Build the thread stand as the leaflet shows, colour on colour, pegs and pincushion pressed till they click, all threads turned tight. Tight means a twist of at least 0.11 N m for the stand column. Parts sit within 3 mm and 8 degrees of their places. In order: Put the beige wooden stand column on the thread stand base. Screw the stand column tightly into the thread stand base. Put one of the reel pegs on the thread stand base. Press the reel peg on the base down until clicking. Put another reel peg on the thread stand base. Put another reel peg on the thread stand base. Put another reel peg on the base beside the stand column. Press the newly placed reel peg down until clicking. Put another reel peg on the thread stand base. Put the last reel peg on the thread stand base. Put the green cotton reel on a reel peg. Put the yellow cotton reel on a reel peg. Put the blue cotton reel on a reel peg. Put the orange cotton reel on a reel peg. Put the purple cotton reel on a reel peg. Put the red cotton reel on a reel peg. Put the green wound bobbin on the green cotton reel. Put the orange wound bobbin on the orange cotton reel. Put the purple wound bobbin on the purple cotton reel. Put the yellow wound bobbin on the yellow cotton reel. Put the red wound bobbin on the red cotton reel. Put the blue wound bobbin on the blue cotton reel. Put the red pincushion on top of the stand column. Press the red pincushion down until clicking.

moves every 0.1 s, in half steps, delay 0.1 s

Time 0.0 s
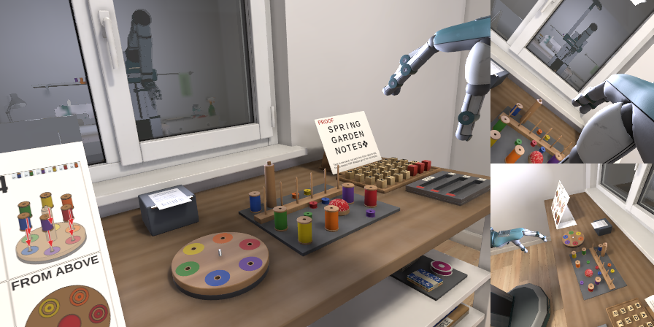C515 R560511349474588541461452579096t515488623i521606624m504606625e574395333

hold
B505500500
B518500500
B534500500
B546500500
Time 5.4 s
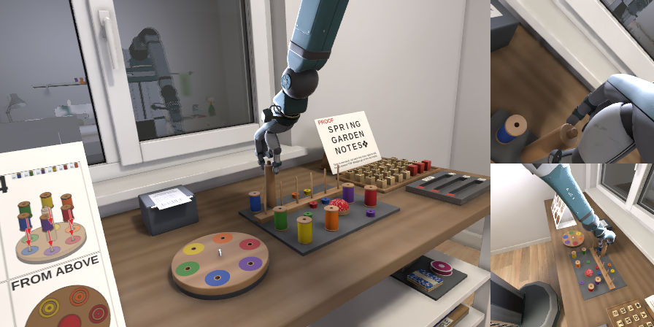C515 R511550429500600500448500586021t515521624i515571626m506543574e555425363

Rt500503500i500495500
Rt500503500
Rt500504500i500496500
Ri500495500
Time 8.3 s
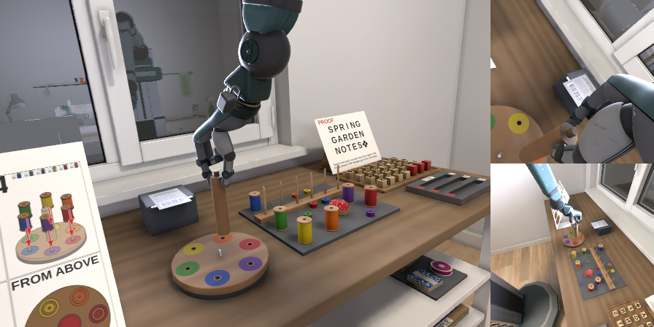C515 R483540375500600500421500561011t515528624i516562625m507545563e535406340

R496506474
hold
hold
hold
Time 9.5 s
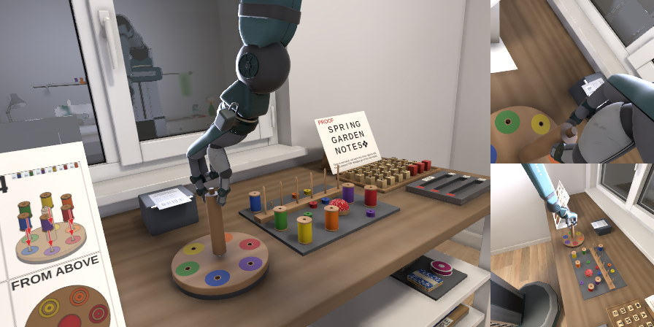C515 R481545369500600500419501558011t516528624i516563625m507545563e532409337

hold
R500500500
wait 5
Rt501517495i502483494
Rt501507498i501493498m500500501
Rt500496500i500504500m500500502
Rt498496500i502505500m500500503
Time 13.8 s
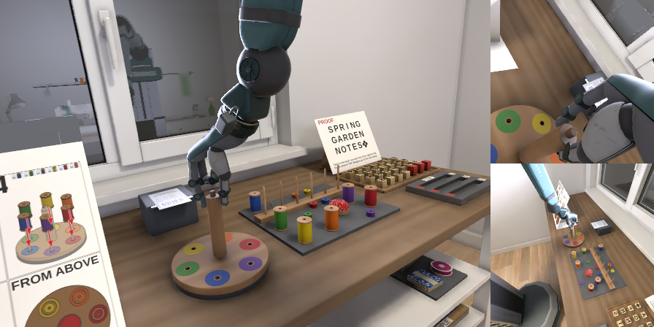C515 R481546369500600500419500558006t506531625i526559626m507545570e532410338

Rt513516495
Rt512517494i495484494
hold
Rt504500499i497501500
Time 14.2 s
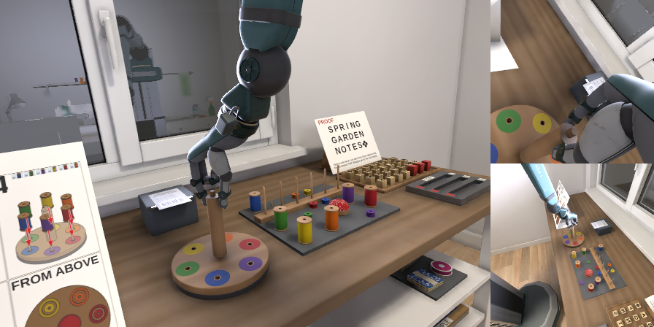C515 R481546369500600500419500558011t515527625i517562625m507545570e532410338

Rt502497500i499503500
Rt501496500i499505500
Rt498497500i503503500
Rt491500500i509501500
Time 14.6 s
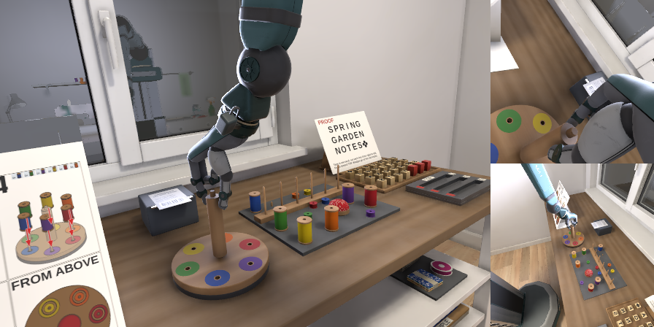C515 R481546368500600500419500558016t518524625i515566626m507545570e532410338

Rt485504500i514496500
Rt485507500i514493500
Rt492508499i508492499
Rt502512499i499489498
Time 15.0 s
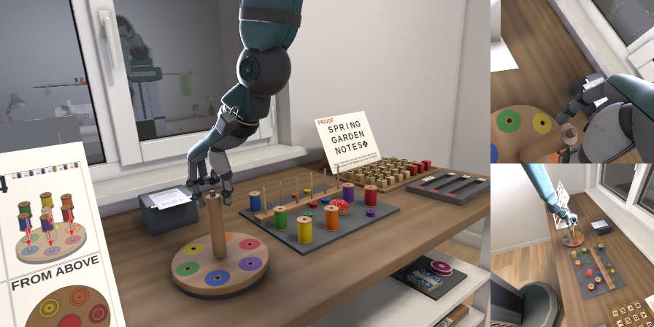C515 R481546368500600500419500558010t502528625i531562626m507545570e532410338

Rt510515498i492485496
Rt512515498i491484495
Rt513510499i492488495
Rt514510498
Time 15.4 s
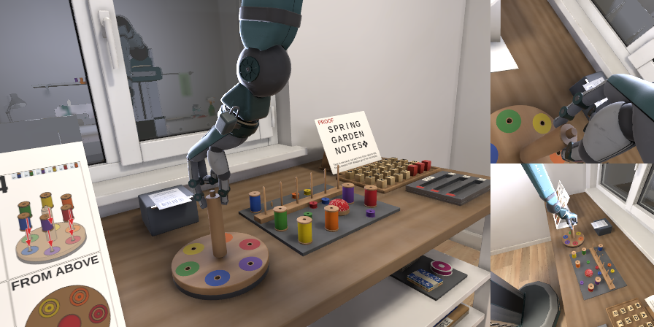C515 R481545368500600500419500558002t503534625i530557626m507545570e532410338

Rt514511497i492488494
Rt514512496
Rt514514495i493486493
hold
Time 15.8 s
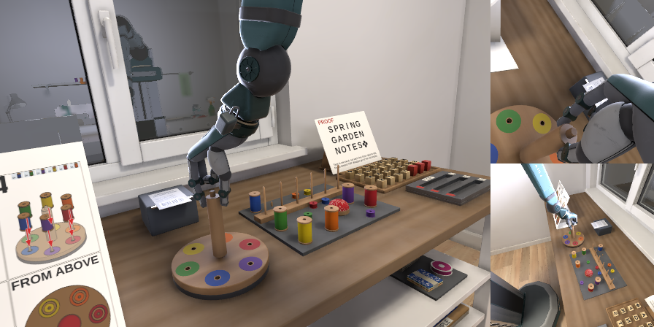C515 R481546369500600500419500558008t508530625i525560626m507545570e532410338

Rt512517495i494484494
Rt511518494
hold
Rt503498500i498502500
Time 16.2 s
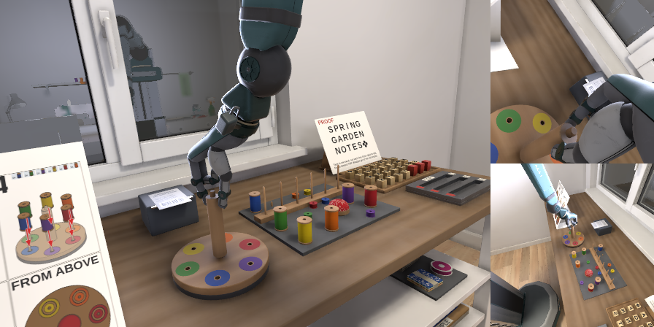C515 R482546368500600500419500558011t516528625i516563626m507545570e532410338

Rt501495500i499504500
Rt500496500i501505500
Rt494498500i506502500
Rt487502500i512498500
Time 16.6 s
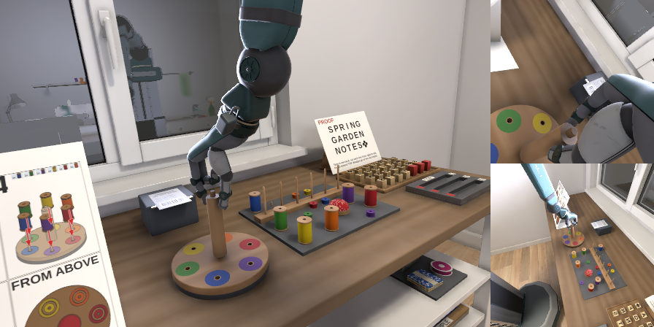C515 R481546368500600500419500558017t517524625i516567626m507545570e532410338

Rt484506500i515494500
Rt489508499i511493499
Rt498510499i502491498
Rt507514499i494487497
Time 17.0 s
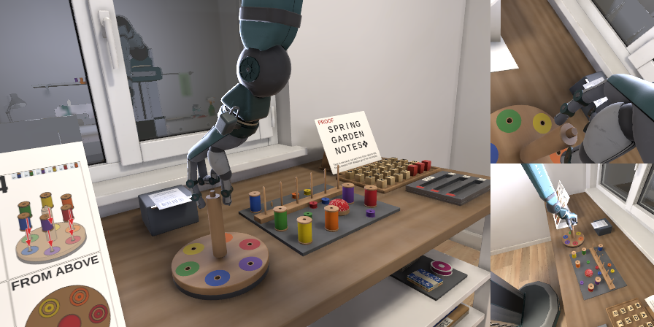C515 R481546368500600500419500558008t501530625i532561625m507545570e532410338

Rt512516498i491484495
Rt514510499i493487496
Rt514510498i493487495
hold
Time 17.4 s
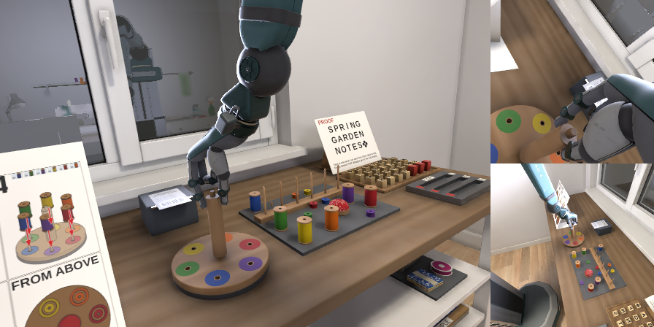C515 R481545369500600500419500558003t504533625i529558626m507545570e532410338

Rt514512497i492487494
Rt514513495
Rt514514495i493486494
Rt513516494i494485493
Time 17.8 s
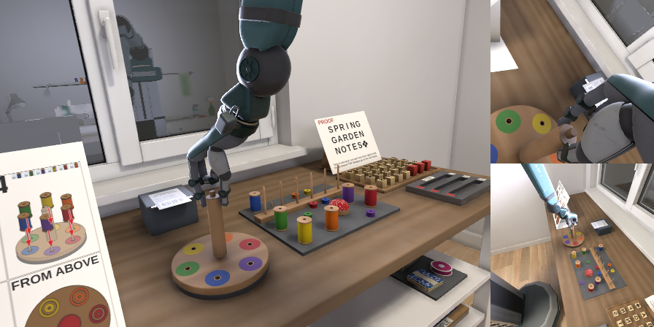C515 R481545369500600500419500558008t508530625i524561626m507545570e532410338

Rt512517494
Ri498483494
Rt504500500i497501500
Rt503497500i498504500
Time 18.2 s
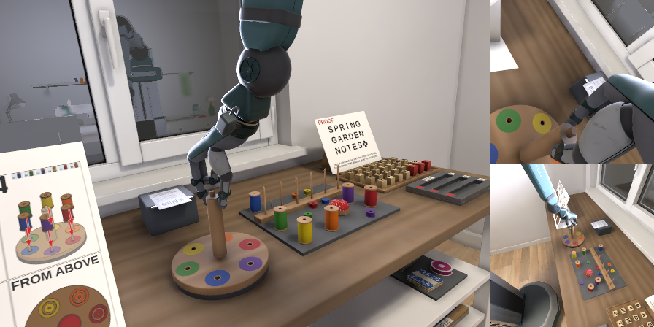C515 R482546369500600500419500558011t516527625i516562625m507545570e532410338

Rt501496500i499504500
Rt497497500i504503500
R500500502t489500500i510500500
Rt484505500i514496500
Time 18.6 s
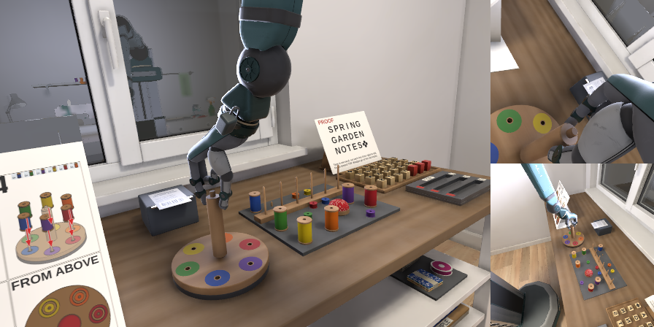C515 R481546368500600500419500558017t516524625i518567626m507545570e532410338

Rt486508500i513493500
Rt494509499i506492499
Rt504512499i497488498
Rt511515498i491484495
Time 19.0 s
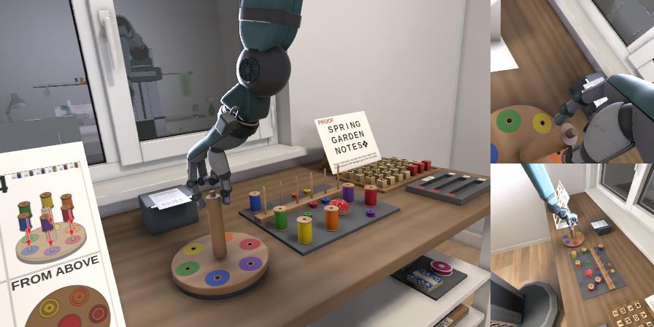C515 R481546369500600500419500558005t501532624i531559625m507545570e532410338

Rt514510499
hold
Rt513510498
Rt514512497i493487494
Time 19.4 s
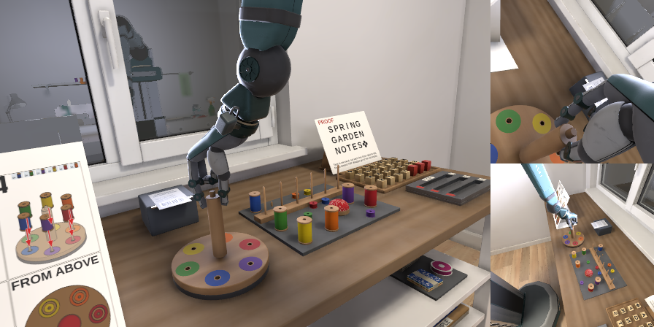C515 R481546369500600500419500558004t505532625i529558626m507545570e532410338

Rt514513496i492487494
Rt514514495i492486493
Rt513515494i493485493
Rt512517494
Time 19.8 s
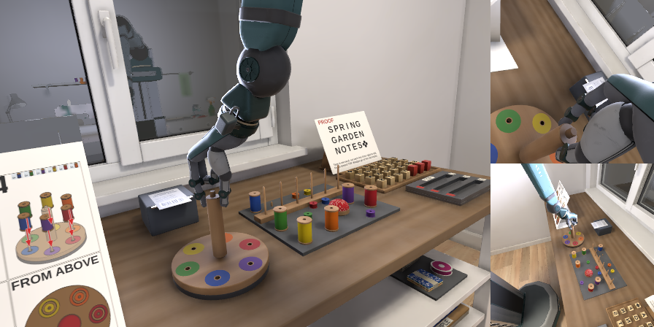C515 R481546369500600500419500558009t510529625i522561626m507545570e532410338

Rt511518494i498483494
Rt504500500i497501500
Rt503498500i498503500
Rt502496500i498505500
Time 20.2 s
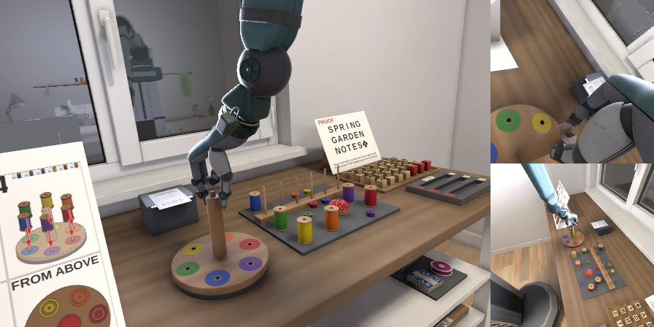C515 R482546369500600500419500558013t516526625i516563626m507545570e532410338

Rt499497500i501503500
Rt492499500i507501500
Rt486503500i513497500
Rt485507500i515494500
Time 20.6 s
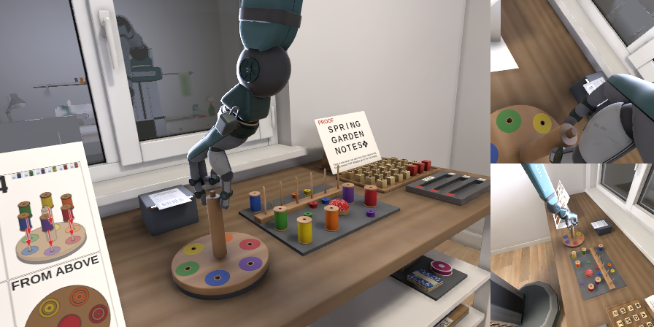C515 R481546369500600500419500558017t512523625i520566626m507545570e532410338

Rt491508499i510493499
Rt500511499i501490498
Rt509514498i493486496
Rt512516498i491484495
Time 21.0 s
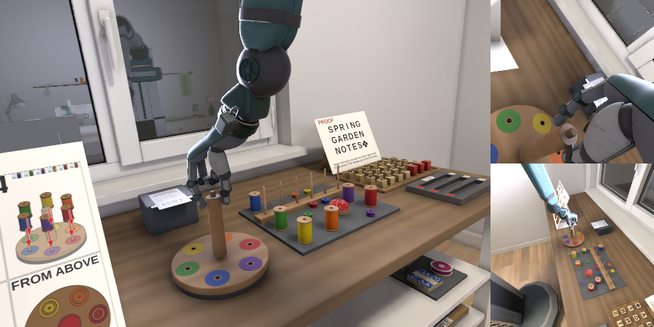C515 R481546369500600500419500558003t502533624i531557625m507545570e532410338

Rt513510499i492487496
Rt514510498
Ri492488494
Rt514512496
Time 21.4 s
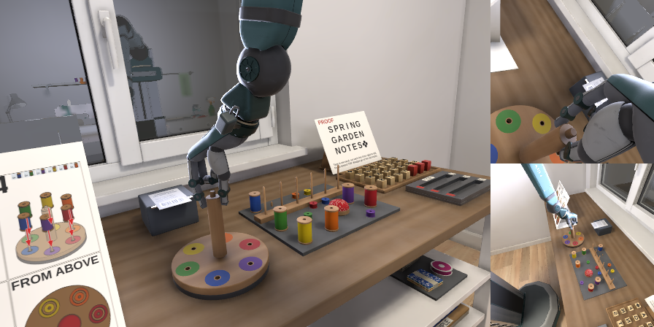C515 R481545369500600500419500558005t505532625i528558626m507545570e532410338

Rt514514495i493486493
Rt514515495i494486494
Rt513516495i494485494
Ri495484494
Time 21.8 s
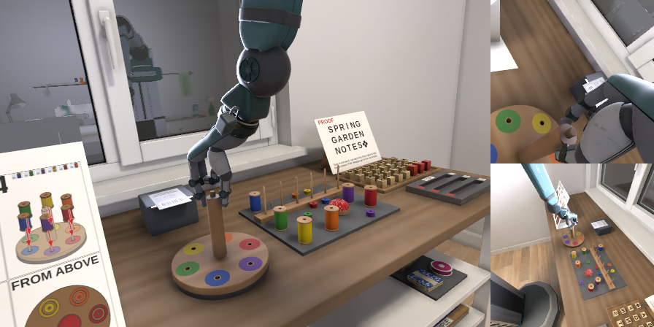C515 R481546369500600500419500558010t511528625i522561626m507545570e532410338

Rt510519494
Rt504500499i497502500
Rt502496499i499505500
Ri500505500
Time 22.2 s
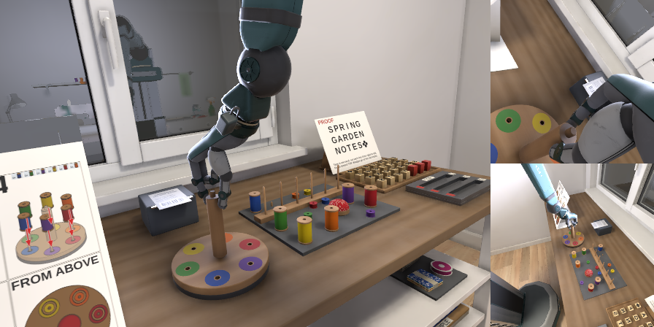C515 R482546369500600500419500558013t517526625i515563626m507545570e532410338

Rt496498500i505503500
Rt488501500i511499500
Rt484506500i515495500
Rt486508500i512493500
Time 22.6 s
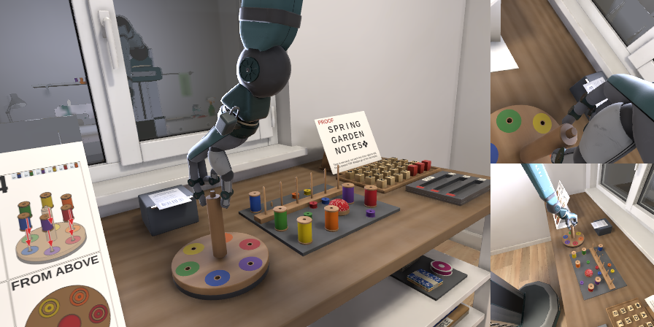C515 R481546368500600500419500558016t509524624i523566626m507545570e532410338

R500500500t496510500i504491499
Rt506513499i496487497
Rt512515498i491484495
Rt514510499i492487496
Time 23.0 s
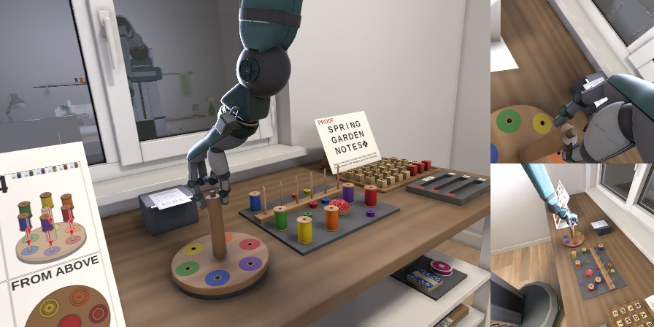C515 R481546369500600500419500558002t502534624i530557625m507545570e532410338

hold
Rt514510498i493487495
Rt514512497i493487494
Rt514513495i492486493
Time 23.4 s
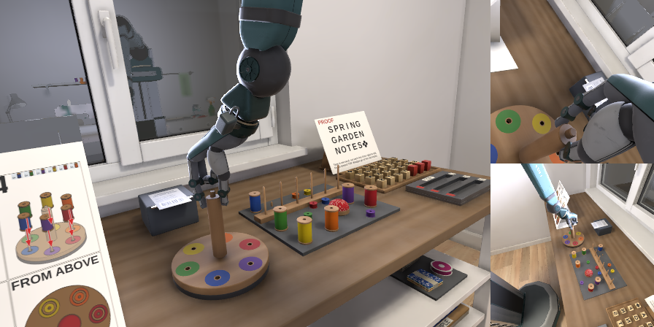C515 R481546369500600500419500558005t505532625i527558626m507545570e532410338

Rt514514495i493486493
Rt514516494i494485493
hold
Rt510519494i498484494
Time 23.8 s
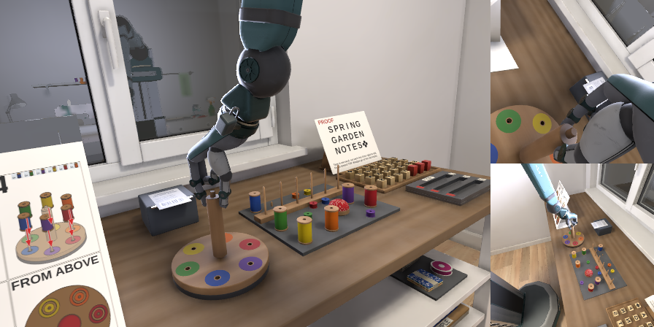C515 R481546369500600500419500558011t513528625i519562626m507545570e532410338

Rt504500500i497501500
Rt503497500i498503500
Rt502496500i499505500
Rt498497500i503503500
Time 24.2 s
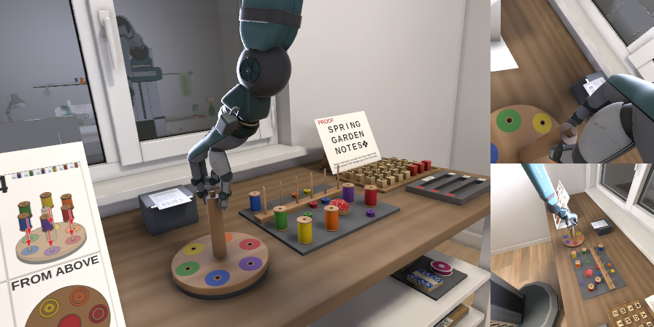C515 R481546368500600500419500558015t517525625i515565626m507545570e532410338

Rt491500500i509501500
Rt485504500i514496500
Rt485507500i514493500
Rt492509499i508492499
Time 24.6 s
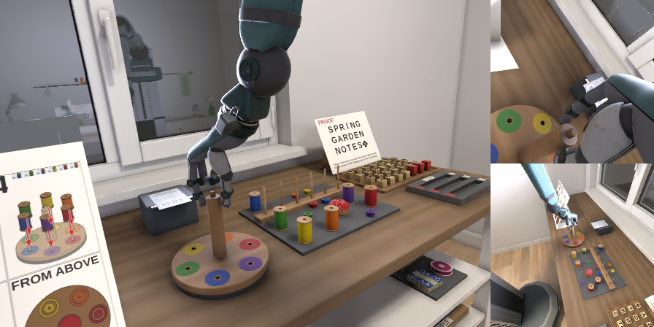C515 R481546368500600500419500558014t506525625i527565626m507545570e532410338

Rt502512499i499489498
Rt510515498i492485496
Rt512515498i491485495
Rt514510499i492488496
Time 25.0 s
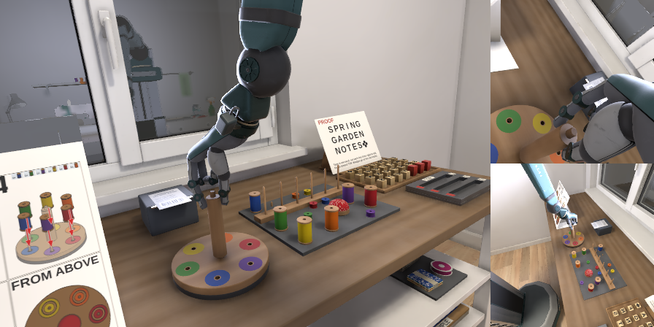C515 R481546369500600500419500558002t503534625i530557625m507545570e532410338

Rt514510498i493488495
Rt514511497i492487494
Rt514512496
Rt514514495i493486493
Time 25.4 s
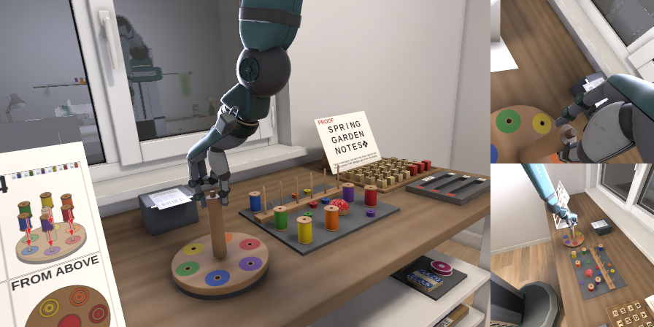C515 R481546369500600500419500558006t506530625i526559626m507545570e532410338

Rt514516494i494486493
hold
Rt511518494i496484494
hold
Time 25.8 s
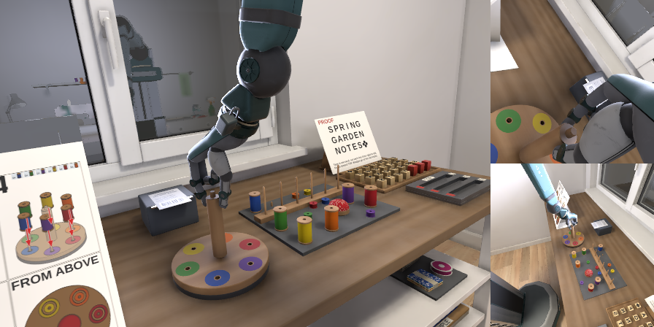C515 R481546369500600500419500558011t514528625i519562625m507545570e532410338

Rt503499500i497502500
Rt502496500i500505500
Rt500496500i501505500
Rt494498500i506502500
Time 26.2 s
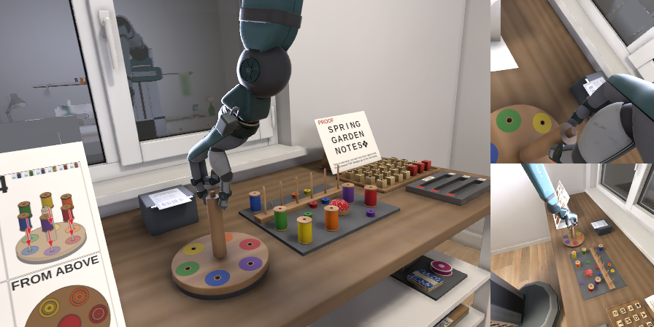C515 R481546369500600500419500558015t517525625i515565625m507545570e532410338

Rt487502500i512498500
Rt484506500i514494500
Rt489508500i511493500
Rt498510499i503491499
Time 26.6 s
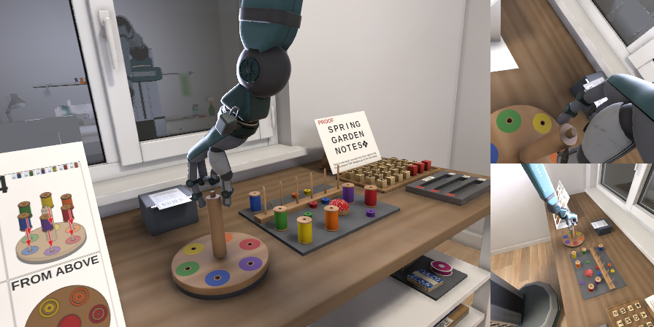C515 R481546368500600500419500558012t503527625i529563626m507545570e532410338

Rt508514499i495486497
Rt512516498i491484495
Rt514510499i492487496
Rt514510498i492488495
